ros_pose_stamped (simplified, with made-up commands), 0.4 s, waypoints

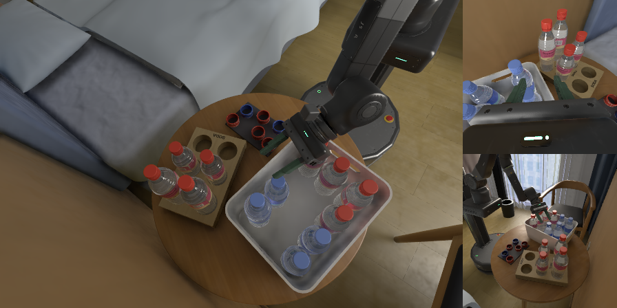R 701 -102 915, 70 -47 -53, -56 -83 0, 57. Camera 899 -9 1450, -28 -32 -90, -54 83 -12
pose: {position: {x: 0.7011, y: -0.1015, z: 0.9146}, orientation: {x: 0.836, y: -0.257, z: 0.464, w: 0.141}}
gripper: {position: 0.0574}

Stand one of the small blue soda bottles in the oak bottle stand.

pose: {position: {x: 0.6947, y: -0.0564, z: 0.9036}, orientation: {x: 0.845, y: -0.238, z: 0.462, w: 0.128}}
